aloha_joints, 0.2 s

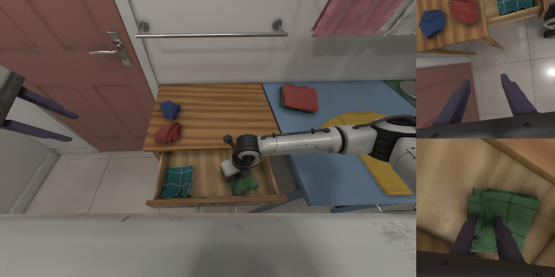R joints 68 33 -105 112 61 -73 -117, 338 -111 729, 0 0 -100, 39 -92 0, 34. L joints 68 94 -56 118 100 -82 -65, 392 403 1012, 26 -17 -95, -97 -3 -26, 60. Torso joints 368. Base. Head 0 56. Camera 141 0 1324, 56 0 -83, 0 -100 0
[1.186, 1.645, -0.979, 2.057, 1.737, -1.431, -1.136, 0.47, 1.185, 0.571, -1.838, 1.948, 1.070, -1.277, -2.039, 0.27, 0.368, 0.000, 0.000, 0.000, 0.000, 0.979]

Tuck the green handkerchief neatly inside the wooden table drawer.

[1.186, 1.645, -0.979, 2.057, 1.737, -1.431, -1.136, 0.47, 1.184, 0.571, -1.839, 1.951, 1.066, -1.277, -2.036, 0.21, 0.368, 0.000, 0.000, 0.000, 0.000, 0.976]
